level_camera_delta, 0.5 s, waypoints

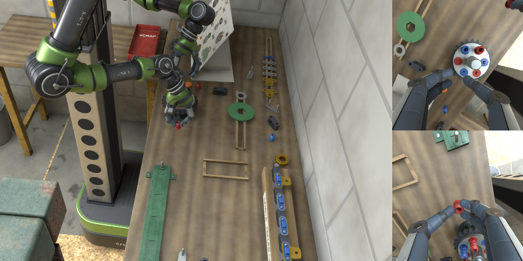R 14 964 959, 1 100 -1, -96 1 27, 9, tips 0 -14 145, 12 12 147, -12 12 147. L 39 914 1171, 12 98 -14, -91 6 -41, 18, tips 0 18 145, 12 -17 146, -12 -17 147. Base. Camera 1894, 6 72 69, 100 -8 0

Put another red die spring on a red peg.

R481446647501438501491t500508497i500493498m500493498 L479520595512594464501t500499500i500500500m500500500 B500500500
